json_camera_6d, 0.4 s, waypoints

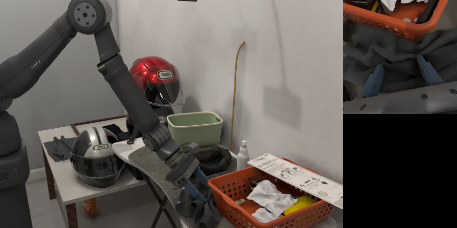R 103 238 1046, 66 75 -1, -37 32 -87, 70. Camera 603, -1 -94 -34
{"arm": {"position": [0.103, 0.238, 1.046], "rotation": [0.652, -0.578, -0.490, -0.372, 0.319, -0.872], "gripper": 0.070}}

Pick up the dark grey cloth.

{"arm": {"position": [0.103, 0.238, 1.045], "rotation": [0.653, -0.577, -0.491, -0.372, 0.320, -0.871], "gripper": 0.060}}
